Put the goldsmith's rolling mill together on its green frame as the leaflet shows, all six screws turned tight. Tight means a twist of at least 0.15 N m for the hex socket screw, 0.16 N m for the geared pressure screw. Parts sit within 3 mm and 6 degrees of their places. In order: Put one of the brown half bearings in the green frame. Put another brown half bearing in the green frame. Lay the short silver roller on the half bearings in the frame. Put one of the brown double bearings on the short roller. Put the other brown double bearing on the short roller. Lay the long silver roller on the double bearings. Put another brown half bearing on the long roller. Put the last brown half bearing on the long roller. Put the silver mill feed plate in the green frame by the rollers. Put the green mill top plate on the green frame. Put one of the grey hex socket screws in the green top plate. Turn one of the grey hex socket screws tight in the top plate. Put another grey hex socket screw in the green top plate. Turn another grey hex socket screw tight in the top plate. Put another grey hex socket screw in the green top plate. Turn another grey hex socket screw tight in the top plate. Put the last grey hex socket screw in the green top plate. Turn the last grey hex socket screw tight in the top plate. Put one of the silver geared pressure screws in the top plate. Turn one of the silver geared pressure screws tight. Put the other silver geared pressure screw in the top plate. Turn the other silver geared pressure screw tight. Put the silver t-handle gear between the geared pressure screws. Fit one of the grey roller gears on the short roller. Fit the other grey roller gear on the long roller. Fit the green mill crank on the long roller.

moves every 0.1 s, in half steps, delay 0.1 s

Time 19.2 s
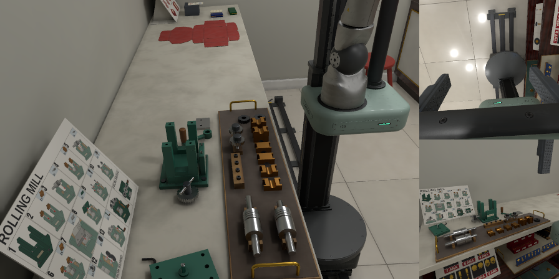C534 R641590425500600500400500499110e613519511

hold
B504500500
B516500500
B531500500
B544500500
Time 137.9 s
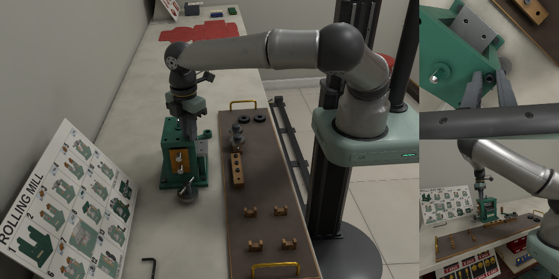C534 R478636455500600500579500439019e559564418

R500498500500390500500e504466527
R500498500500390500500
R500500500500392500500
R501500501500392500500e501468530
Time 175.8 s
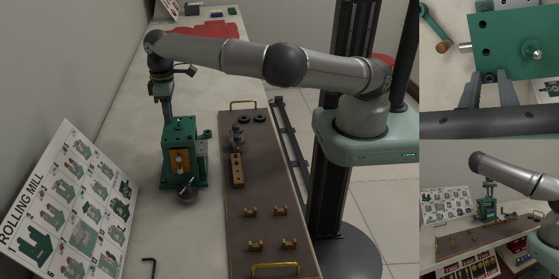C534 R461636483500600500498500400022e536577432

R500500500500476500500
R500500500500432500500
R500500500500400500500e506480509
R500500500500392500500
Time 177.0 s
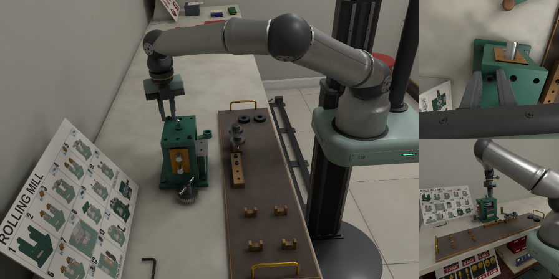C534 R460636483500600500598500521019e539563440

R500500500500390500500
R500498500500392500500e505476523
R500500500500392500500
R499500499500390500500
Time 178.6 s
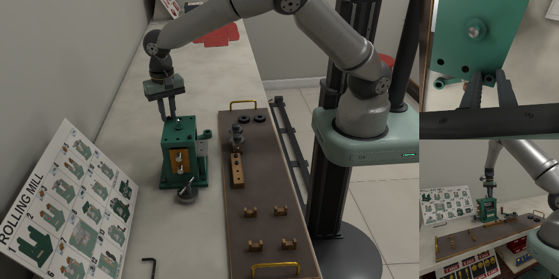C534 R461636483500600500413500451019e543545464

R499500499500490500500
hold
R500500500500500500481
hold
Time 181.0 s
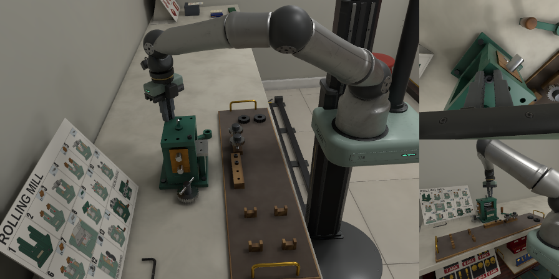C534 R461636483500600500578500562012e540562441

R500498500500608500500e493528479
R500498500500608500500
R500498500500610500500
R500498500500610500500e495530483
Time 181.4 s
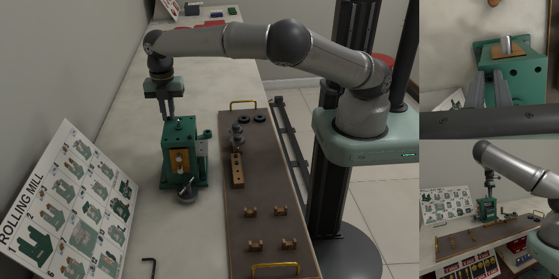C534 R461636483500600500599500484012e538567437

R500498500500610500500
R500498500501610499500
R500498500501608499500e493528487
R500498500500610500500
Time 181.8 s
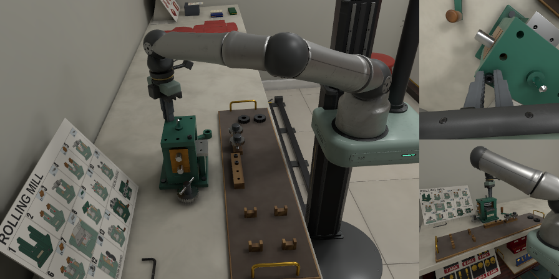C534 R461636483500600500554500416012e537573434

R500498500500584500500
R500498500500540500500
hold
hold
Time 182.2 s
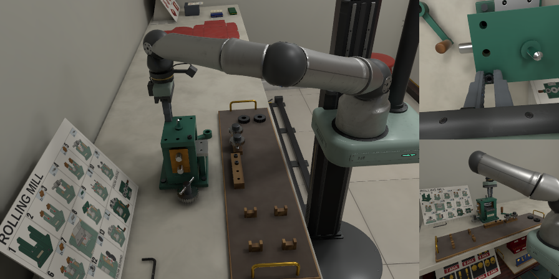C534 R461636482500600499498499400012e536577432

R500498500500500500510
R500498500500500500507
hold
hold
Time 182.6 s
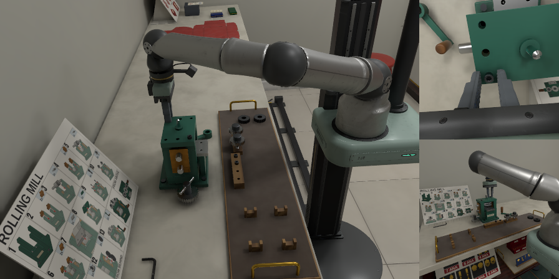C534 R461636482500600499498499400021e536577432

R500500500500492500500
R500500500500454500500e501496501
R500500500501412501500
R500500500501394501500
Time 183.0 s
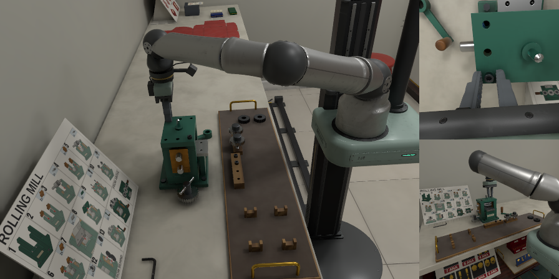C534 R461636482500600499513499401019e536576433

R500500500500390500500e506476511
R499500501500390500500
R500500500500390500500e505474514
R501500501500392500500
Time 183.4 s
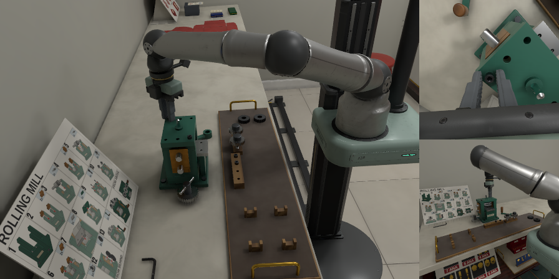C534 R460636483500600500581500442019e537571435

R500500500500392500500e505474517
R500500500500390500500
R500500500500390500500e507476518
R500500500500390500500
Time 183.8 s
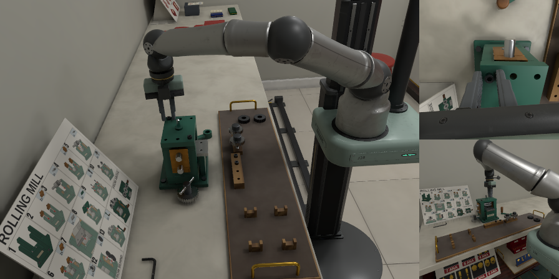C534 R461636483500600500598500521019e539565439

R501500499500390500500
R500498500500390500500e505474523
R500498500500392500500
R500500500500392500500
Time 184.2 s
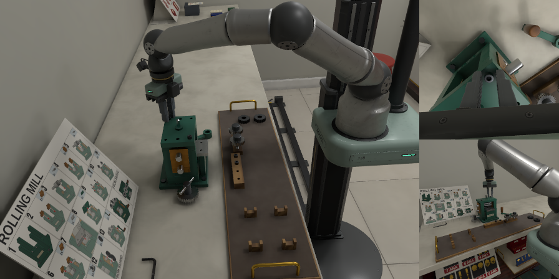C534 R461636483500600500550500587019e540559444

R501500501500390500500e505478526
R500500500500390500500
R499500499500392500500
R500498500500392500500
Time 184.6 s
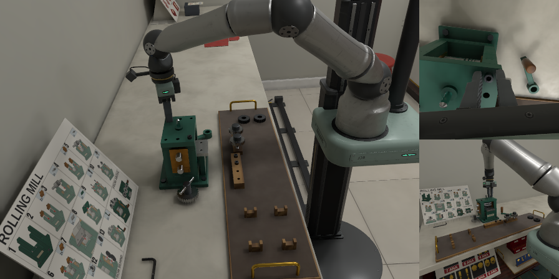C534 R461636482500600500469500595019e541554450

R500500500500390500500e505482526
R500500500500390500500
R500500500500392500500
R500500500499392501500
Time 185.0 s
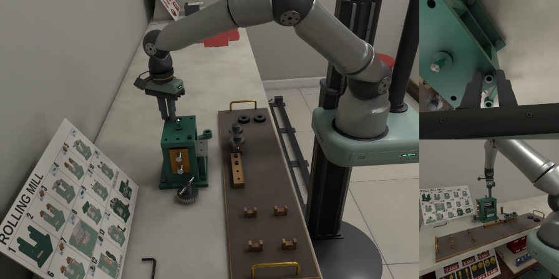C534 R461636482500600500409500541019e542549456

R500500500499390501500e505486526
R500500500500390500500
R500500500500398500500
R501498501500438500500
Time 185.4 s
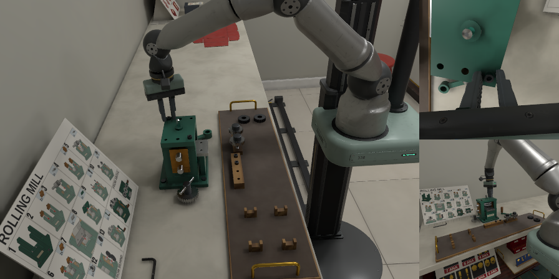C534 R461636483500600500405500470019e543546462

R500500500500478500500
hold
R500500500500500500481
hold
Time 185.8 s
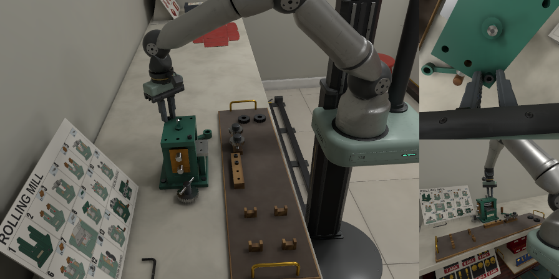C534 R460636482500600500424500436019e543546465

hold
hold
R500500500500508500500
R500500500500548500500
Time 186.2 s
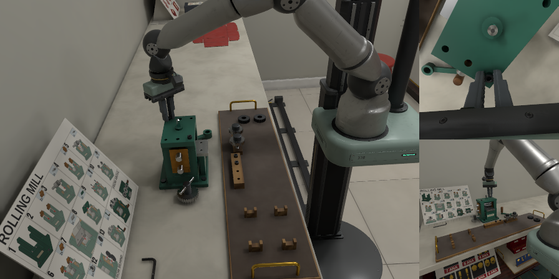C534 R461636483500600500423500436012e543545465

R500500500500588500500
R500500500500606500500e498514466
R500500500500610500500
R500500500501610499500
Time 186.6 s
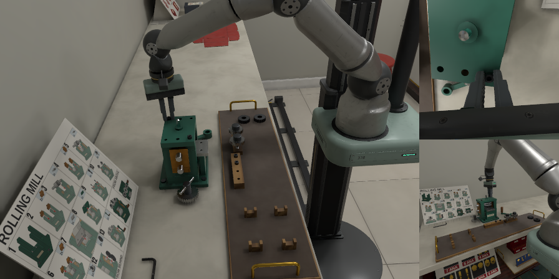C534 R461636483500600499401500486012e543547461

R500500500501608499500
R500500500500608500500
R500500500500610500500e495520466
R500500500500610500500
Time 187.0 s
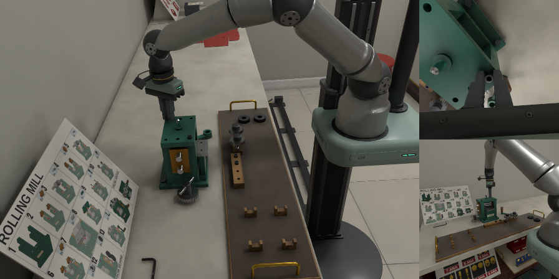C534 R461636483500600500423500564012e542550454

R500500500501610499500
R500500500501610499500
R500498500500610500500e493526470
R500498500500608500500
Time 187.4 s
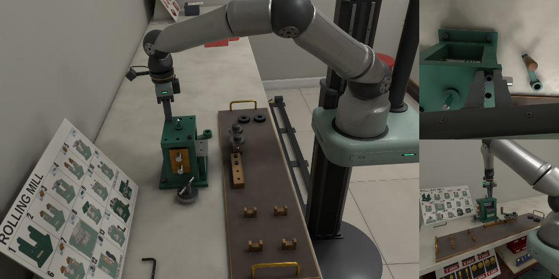C534 R461636482500600500496500600012e541555448

R500498500500608500500
R500498500500610500500
R500498500500610500500e492530474
R499498501501608499500
